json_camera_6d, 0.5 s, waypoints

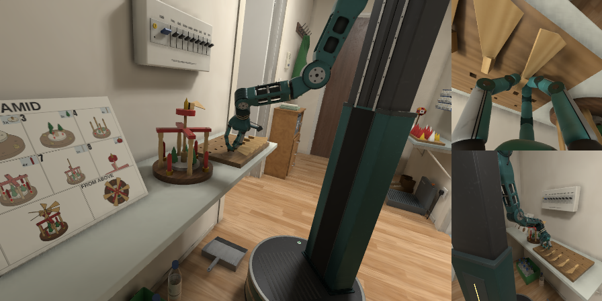R 26 -18 1002, -31 85 41, -46 24 -85, 7, tips 0 -21 153, 7 4 152, -6 3 153. Base. Camera 1112, 9 -94 -32
{"arm": {"position": [0.026, -0.018, 1.002], "rotation": [0.830, 0.459, -0.318, -0.462, 0.244, -0.853], "gripper": 0.007, "thumb": [0.000, -0.021, 0.153], "index": [0.007, 0.004, 0.152], "middle": [-0.006, 0.003, 0.153]}, "base": [0.000, 0.000, 0.000]}

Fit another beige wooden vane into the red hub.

{"arm": {"position": [0.028, -0.094, 0.960], "rotation": [0.868, 0.428, -0.253, -0.387, 0.262, -0.884], "gripper": 0.000, "thumb": [0.000, -0.009, 0.148], "index": [-0.006, -0.004, 0.144], "middle": [0.010, -0.005, 0.143]}, "base": [0.000, 0.000, 0.000]}
